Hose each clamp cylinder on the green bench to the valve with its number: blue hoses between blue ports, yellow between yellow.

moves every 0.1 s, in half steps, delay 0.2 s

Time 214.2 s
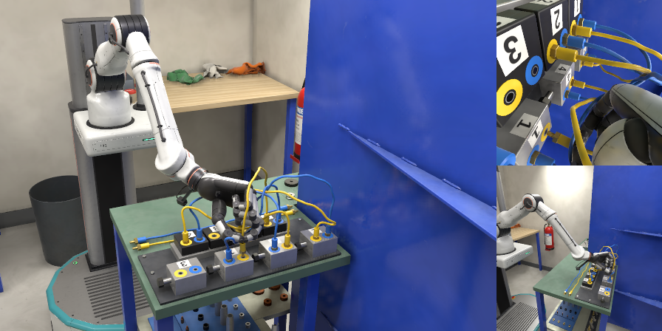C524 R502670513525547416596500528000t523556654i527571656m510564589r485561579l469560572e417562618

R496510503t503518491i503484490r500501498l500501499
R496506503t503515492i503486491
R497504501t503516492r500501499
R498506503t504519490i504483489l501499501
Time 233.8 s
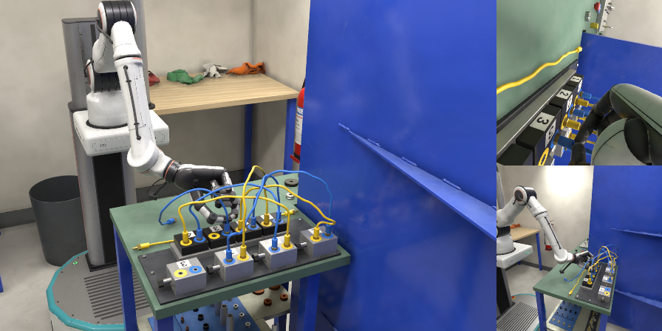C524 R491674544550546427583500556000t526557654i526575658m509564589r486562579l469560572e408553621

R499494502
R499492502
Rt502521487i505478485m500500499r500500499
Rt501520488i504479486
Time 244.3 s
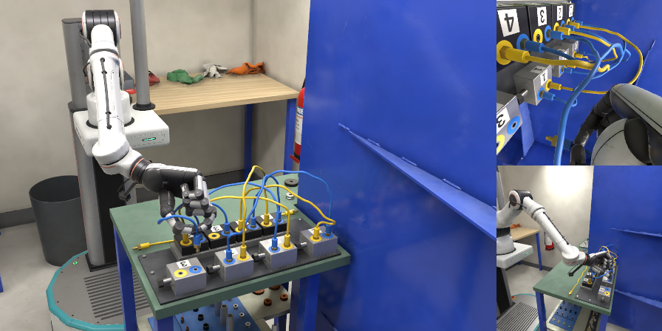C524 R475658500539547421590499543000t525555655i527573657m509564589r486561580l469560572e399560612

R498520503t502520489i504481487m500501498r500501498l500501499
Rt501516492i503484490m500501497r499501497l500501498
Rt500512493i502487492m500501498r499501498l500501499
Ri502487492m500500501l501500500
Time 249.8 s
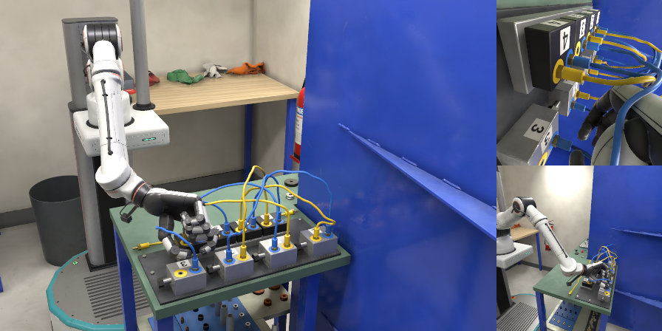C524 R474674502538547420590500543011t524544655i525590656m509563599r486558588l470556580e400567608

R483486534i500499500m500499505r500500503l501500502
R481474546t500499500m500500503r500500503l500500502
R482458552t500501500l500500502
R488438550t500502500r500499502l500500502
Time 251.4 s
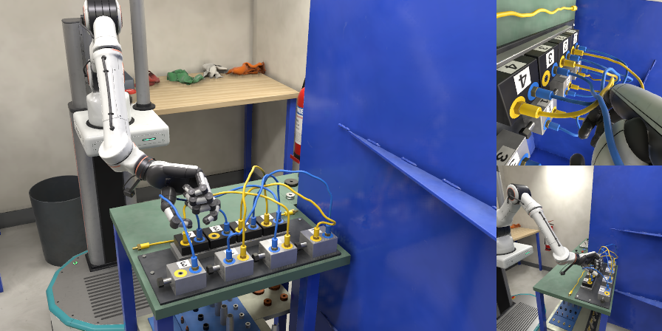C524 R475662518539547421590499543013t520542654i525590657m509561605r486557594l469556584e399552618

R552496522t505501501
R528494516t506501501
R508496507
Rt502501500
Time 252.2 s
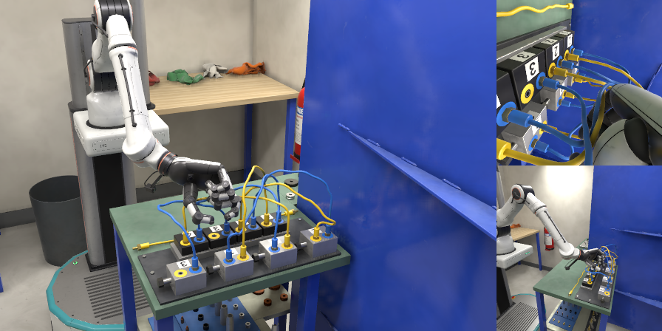C524 R487662522538547420590500543012t524543655i525590657m509561605r486557594l469556584e405551621

R492392498
R489390491
R483400481
R478418474
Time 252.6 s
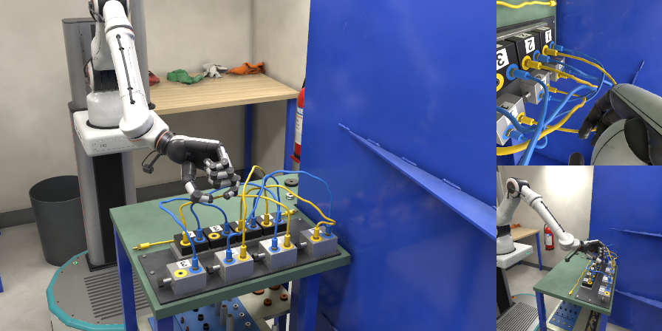C524 R486644522538547420590500543012t524543655i525590657m509561605r486557594l469556584e402544628

R483450481
hold
hold
hold
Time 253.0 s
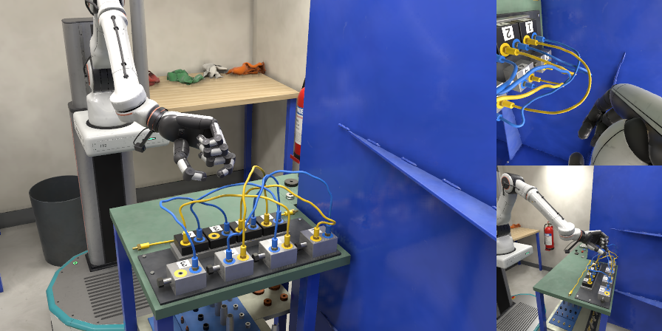C524 R483630517538547420590500543012t524543655i525590657m509561605r486557594l469556584e398538633

R453490494
R407482489
R381482491
R386492498
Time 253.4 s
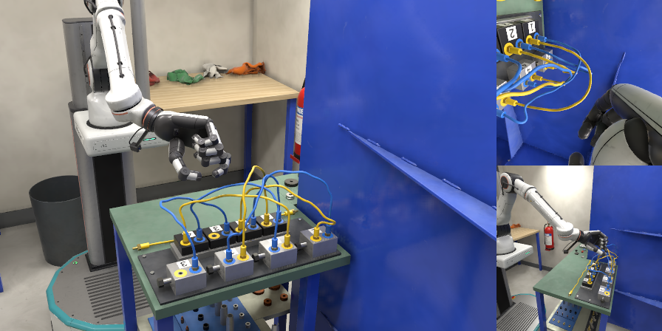C524 R480629517538547420590500543012t524543655i525590657m509561605r486557594l469556584e397538633

R386502507
R388510515
R390520523
R396530526
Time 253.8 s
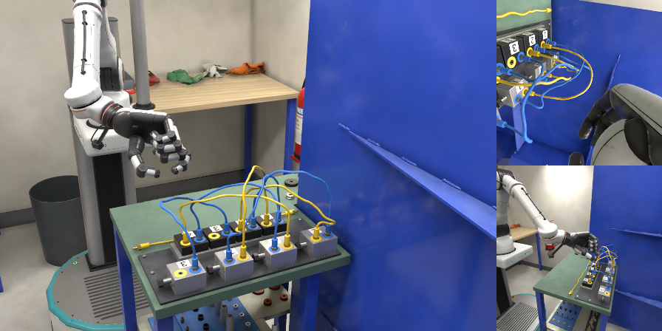C524 R453628517538546420590499543012t524543655i525590657m509561605r486557594l469556584e387534635

R406548525
R421564522
R454586513
R488596500
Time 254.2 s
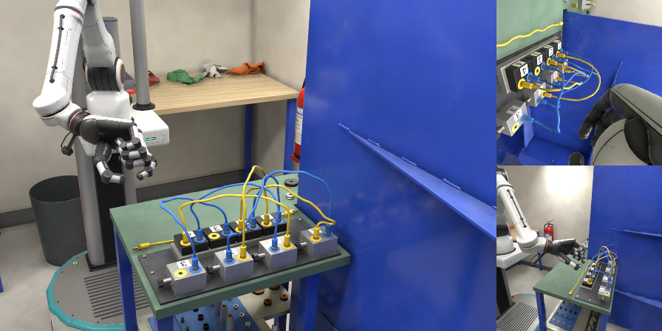C524 R432636522539546420590499543012t524543655i525590657m509561605r486557594l469556584e379534636

R535586487
R570566478
R594544472
R601532472
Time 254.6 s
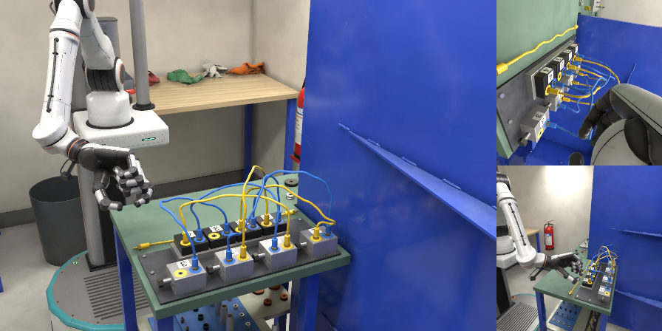C524 R433654521538547420590499543012t524543655i525590657m509561605r486557594l469556584e378541625

R599526471
R597530470
R589534472m500501500
R580534476
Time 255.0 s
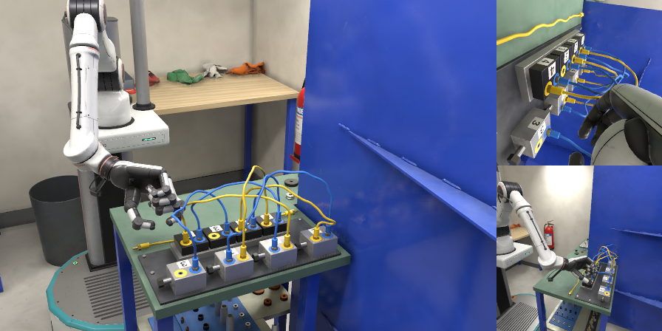C524 R454663514538547420590500543012t524543655i525590657m509561605r486557594l469556584e388550617

R560528483
R540520490
R521508496
hold
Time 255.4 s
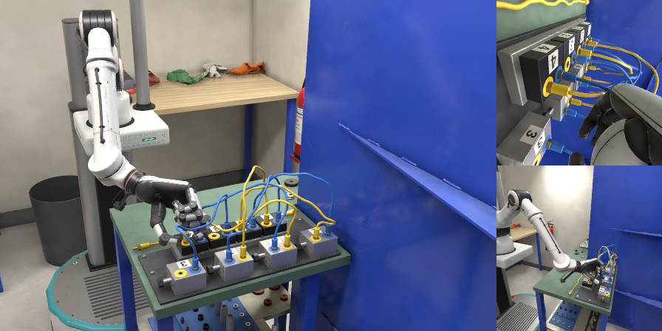C524 R468669509538548421590500543012t524543655i525590657m509562605r486557594l469556584e397559612

Rm500500501
R500498500
Rm499500501
R501500498t500502500i500497500
R506506485t500505500i500495500
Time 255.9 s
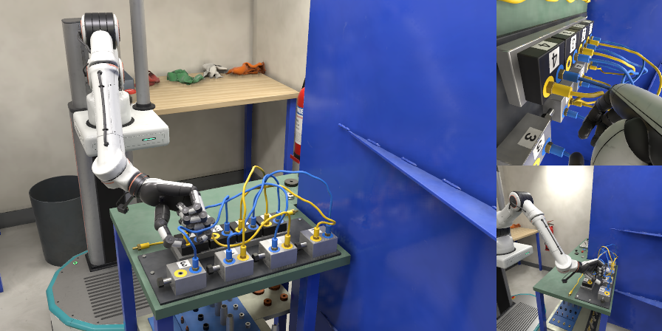C524 R471670508538547421590500543012t524543655i525590657m509562605r486557594l469556584e398561611

R514514471
R516518468i501494500m501500500
R511512476t500502500i501494500
R506504485t500502500i501494500
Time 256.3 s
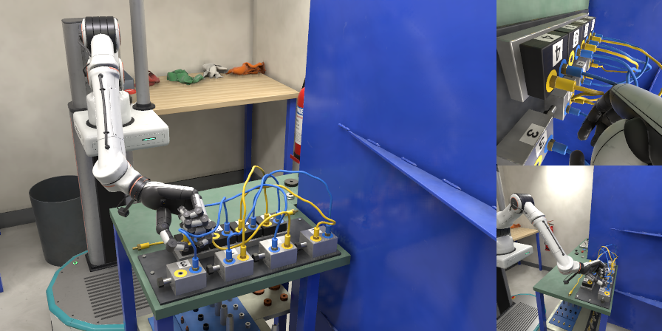C524 R472671506538547421590500543008t524546655i525588657m508561605r486557594l469556584e399564609

R504500493t500503500i500494500
R502498497t500503500i500494500
Rt500504500i500494500
Rt500504500i501494499
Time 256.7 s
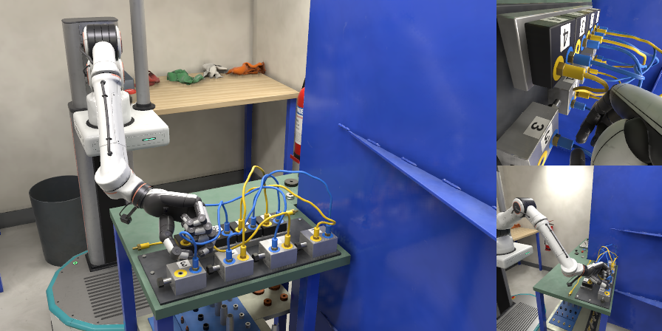C524 R474674501538547421590500543000t524549655i526581657m509561605r486557594l469556584e400568607

Rt500504500i501494499m499501501
Rt500505500i501494498
Rt500501499i500498498
Rt502510494i502489493m500500498r500500498l501500499
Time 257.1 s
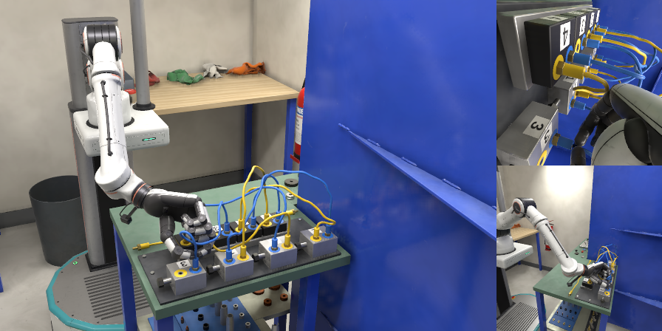C524 R474674501538547421590500543000t524552656i526575658m509561605r486557594l469556584e400568607

Rt503520489i504480487m500499495r500500496l501501496
Rt504526485i506474482r500500496
Rm500500495r500500496l501501496
Rt504525486m500500495r500500496l501501497
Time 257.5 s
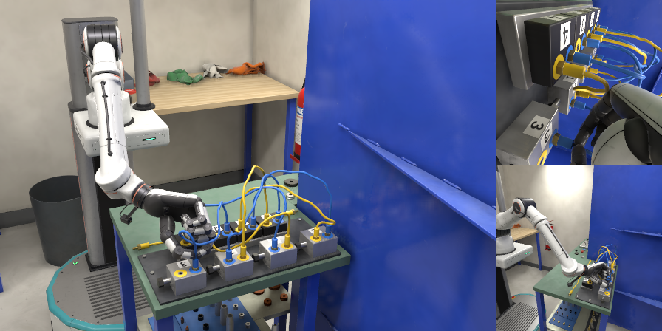C524 R474674500538547420590500543000t524555654i527573657m509561602r486557591l470557582e400568607

Rr500501496l501501497
Rm500500496r500501496l500501497
Rm500500496r500501496l500501497
Rt503522488i504480486m500500496r500501496l500501497
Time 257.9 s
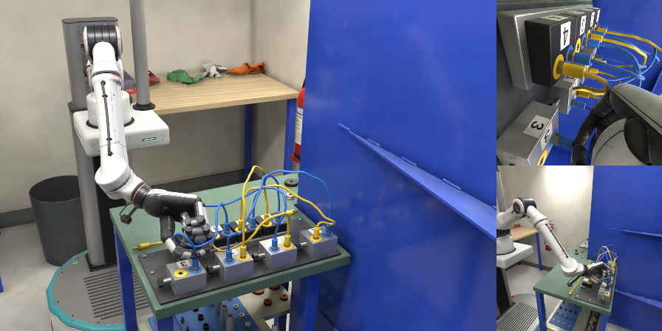C524 R474674501538547420590500543000t524555654i527573656m509561596r486558586l470558578e400568607

Rt503520490i504481488m500501496r500501496l500501497
Rt504523487i505479485l500501497
R498504503t504525486i505476483m500502498r499502498
R498512503m500502498
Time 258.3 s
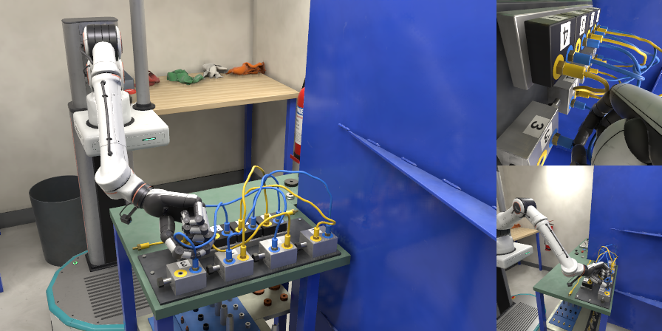C524 R474674501538547420590500543000t524555654i527573657m509562591r486559581l469559574e400568607

R498516503r499502499
R498522503
R498524503
R498526503
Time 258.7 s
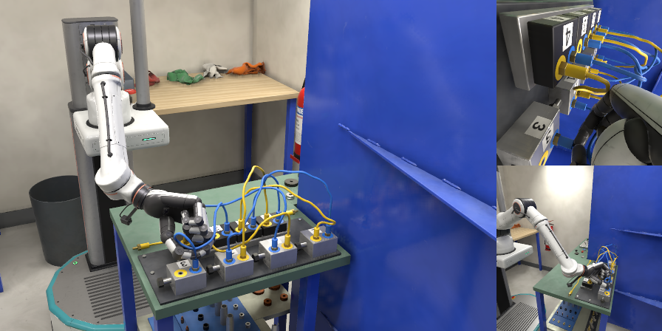C524 R474675501538547420590500543000t524555654i527573657m509564589r486560580l469560572e400568607

hold
hold
R498516503
R498506503
R498498503
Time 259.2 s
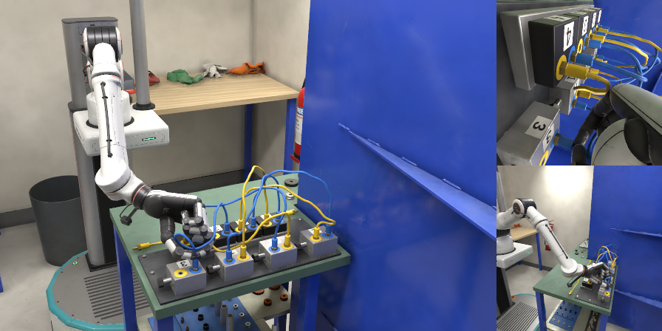C524 R474675501538547420590500543000t524555654i527573657m509564589r486561580l469560572e400569607

R498494503
hold
R499494502t504524486i505478484r500501499
Rt503520489i504481487m500501499r500501498l500500499
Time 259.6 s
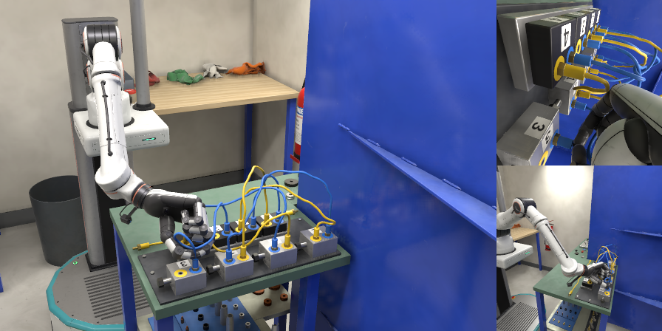C524 R474674501538548421590500543000t524555654i527573657m509564589r486561580l469560572e400568607

Rt502516492i503485490m500501497r500501497l500501498
Rt502513494i503487492m500501498
R499498502t501508496i501494495m500499502r500499502l501499502
R499500502t501497498i500507498m500495508r500497509l502495506
Rt500489500i498516499m500497517r500497511l502495513
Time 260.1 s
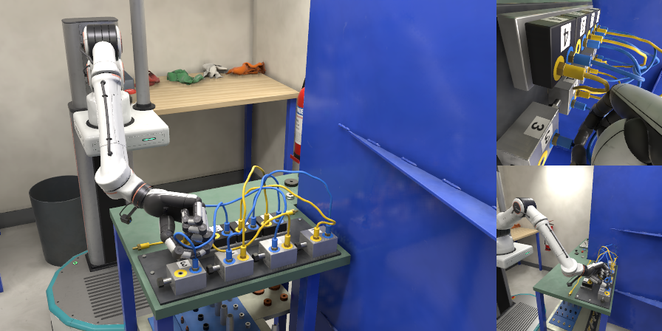C524 R474674501538547420590500543000t524555655i527573657m509565587r486561578l468561571e400568607

Rt500488500i498516500m500499515r500498508
R498500503t500490501i498514501m499502511
R495500509t500496500i499508500m499501506r500500503l500500502
R490494522t500499500m499501505r500500503l500500502
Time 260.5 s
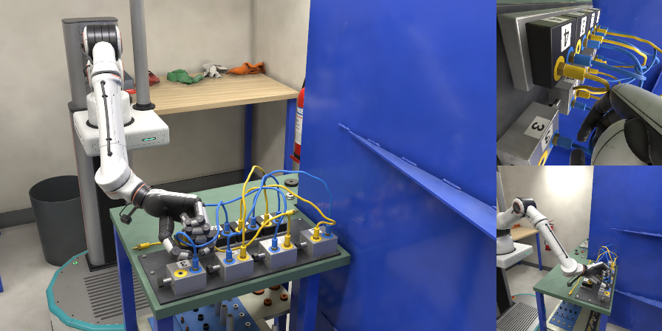C524 R474674501538547420590500543007t524546654i525587656m509561602r486558588l470555582e400568607

R480488535t500501500m500501503r500500503l500500501
R463482537r500500503
R444476530i500498500r500499502
R428462517i500497500m500500499
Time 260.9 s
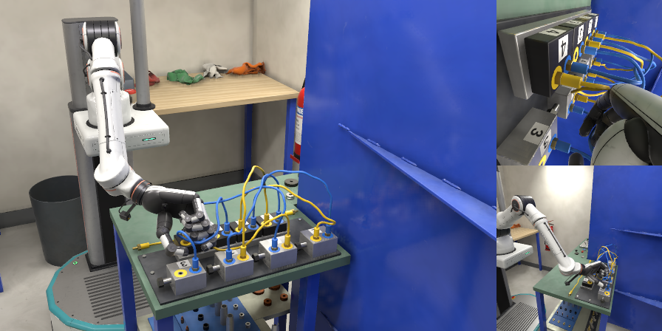C524 R472673505538547420590500543016t524542654i524595656m508562609r486558592l470555585e399564609

R421444506i500496500
R428426501i500496500m500500498
R444420501m500500498
R469448498
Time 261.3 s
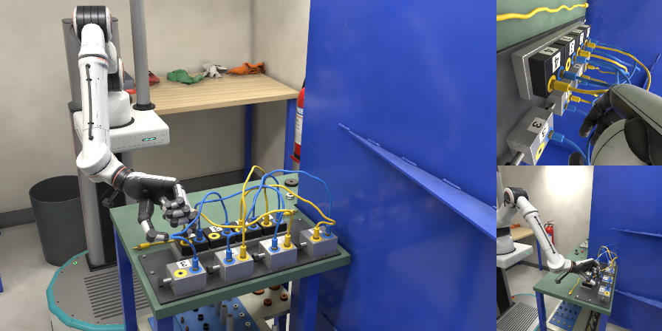C524 R460667510537547420591500542014t524543654i524594656m509562608r486557594l470555585e391555614

R489480499i500499500
hold
hold
hold
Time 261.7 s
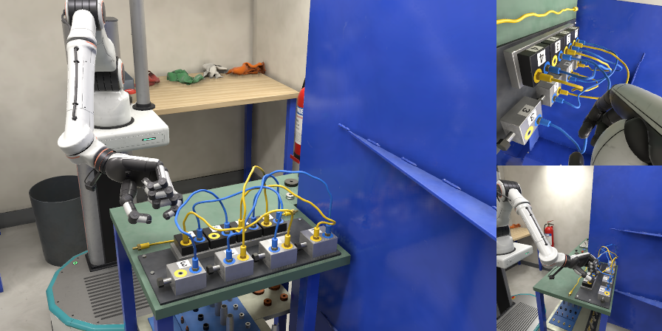C524 R451655509538547420590500543013t524543654i524591657m509562606r486557594l470555585e387549618

R474488538
R451482575
R444476595
R457480597503502499500
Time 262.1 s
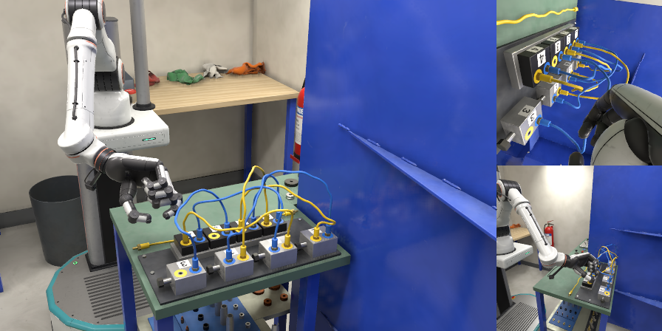C524 R450654510538547420590500543013t524543654i524591657m509562606r486557594l470555585e386547620

R496488592511506497500
R532494587520512493500
R548498578526518490500
R546498569527520488500
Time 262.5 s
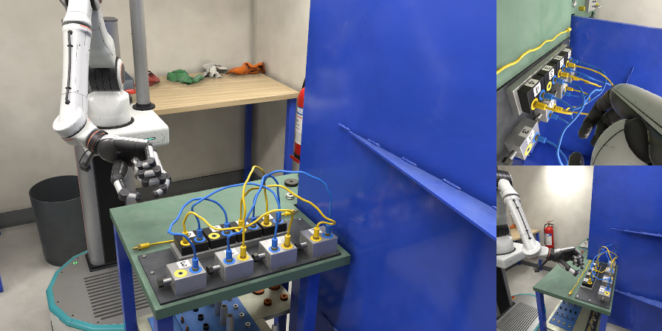C524 R441650532537548421591497541013t524543654i524591657m509562606r486557594l470555585e383536633

R545496567528520486500
R544496564528520486500
R545498562528520486500
R546500561529518484500
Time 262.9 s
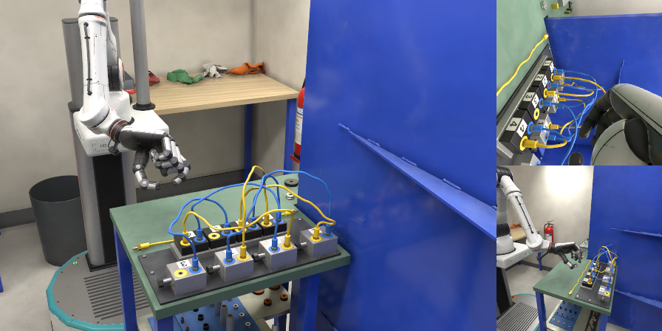C524 R451651548530561427595482524013t524543654i524591657m509562606r486557594l470555585e387530643

R548502557528518483500
R552502555528518483500
R555504554529518484500
R556504548529518484500
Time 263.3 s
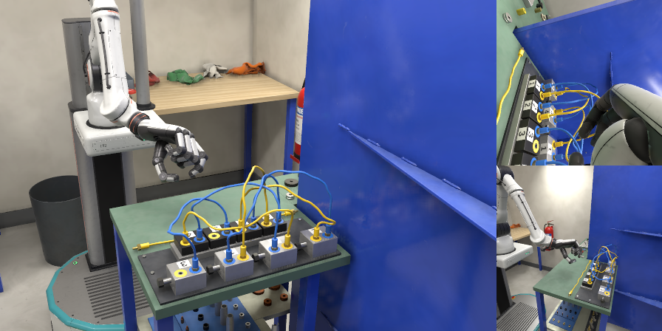C524 R461651561527573437595469504013t524543654i524591657m509562606r486557594l470555585e391527651

R560508545529518484500
R562510540528516483500
R564510534528516483500
R566512530528518483500
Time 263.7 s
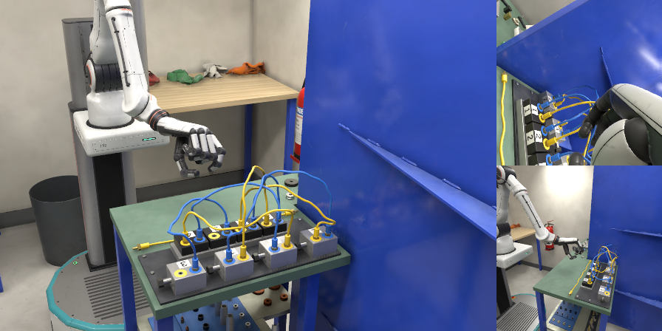C524 R474654572527583451590460482013t524543654i524591657m509562606r486557594l470555585e395526655

R568514527528518483500
R567516524528518483500
R569518520528520483500
R568520518525520484500
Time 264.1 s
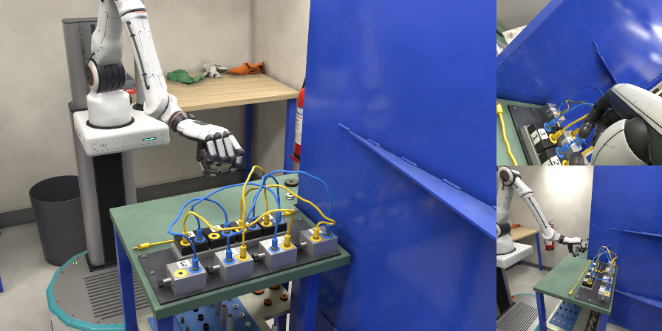C524 R489657579531588465581456461013t524543654i524591657m509562606r486557594l470555585e402528654

R567524515525520484500
R568526513526520482500
R567530512526520482500
R565534511524522482500
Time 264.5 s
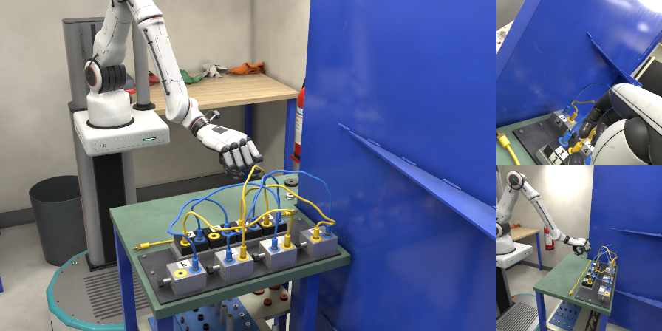C524 R504662584537590479568458440013t524543654i524591657m509562606r486557594l470555585e412533652

R560542511523522483500
R555550513524522486500
R543562517521518491500
R529566518516514495500
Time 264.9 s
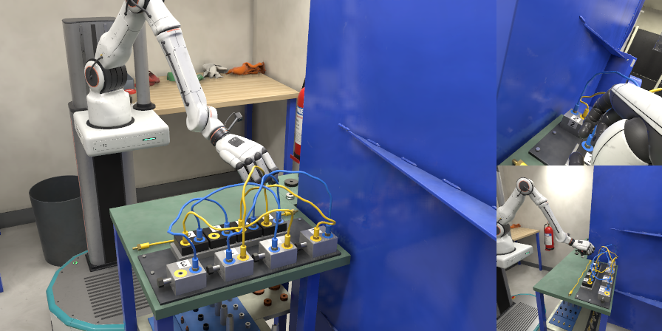C524 R518669587545589489554463424013t524543654i524591657m509562606r486557594l470555585e424540649

R514558515510508499500
R508540511
R502518505500500500500
hold
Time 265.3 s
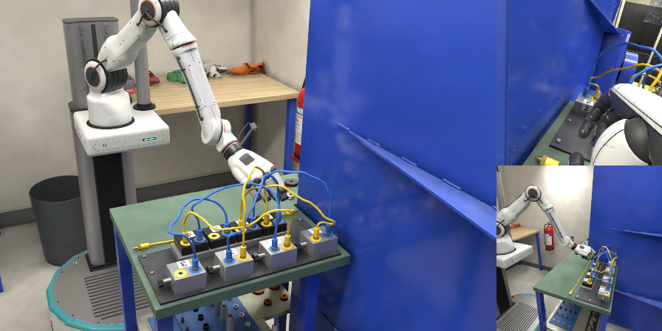C524 R528684591549587497542474413013t524543654i524591657m509562606r486557594l470555585e434550647

R497498501
hold
hold
hold
R507522504494502510500t500504500i501495500
